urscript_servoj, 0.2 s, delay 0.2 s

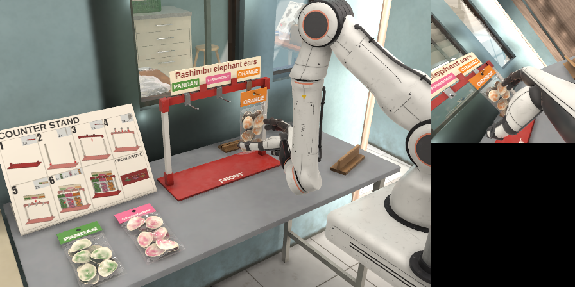R joints -17 47 136 76 -112 115, 634 30 169, 96 24 -14, 26 -95 18, 122, tips 21 -5 176, 34 138 178, 9 138 178, -14 57 94, -30 55 85. Torso joints 575. Base. Camera -327 810 722, 76 -49 -43, -54 -84 -1
servoj([-0.3011, 0.8220, 2.3720, 1.3300, -1.9595, 2.0159])
rq_move(27)
set_thumb([0.021, -0.005, 0.176])
set_index([0.034, 0.138, 0.178])
set_middle([0.009, 0.138, 0.178])
set_ring([-0.014, 0.057, 0.094])
set_little([-0.030, 0.055, 0.085])
set_torso([0.575])
set_base([0.000, 0.000, 0.0000])

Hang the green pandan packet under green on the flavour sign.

servoj([-0.2740, 0.8146, 2.4253, 1.0705, -2.0152, 1.8981])
set_thumb([0.022, -0.005, 0.176])
set_little([-0.030, 0.056, 0.084])
